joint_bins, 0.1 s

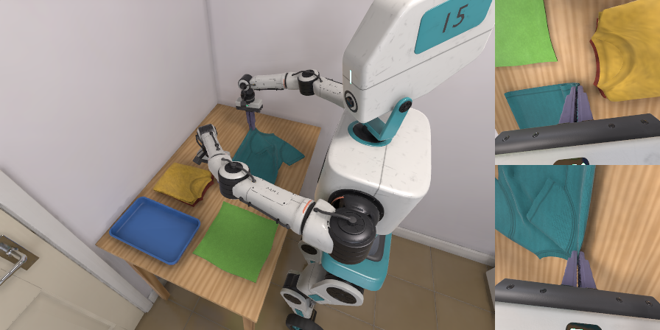R joints 83 33 -102 37 -81 83 -91, 578 -402 824, -12 -1 -99, 99 7 -12, 4. L joints 82 -7 -101 37 98 -83 -42, 543 -12 823, -12 -1 -99, 99 7 -12, 3. Torso joints 364. Base. Camera 126 543 1662, 31 -60 -74, -90 -45 -1

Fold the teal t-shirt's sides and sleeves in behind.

126 125 128 121 128 127 125 1 126 125 128 121 127 128 124 0 128 128 128 128
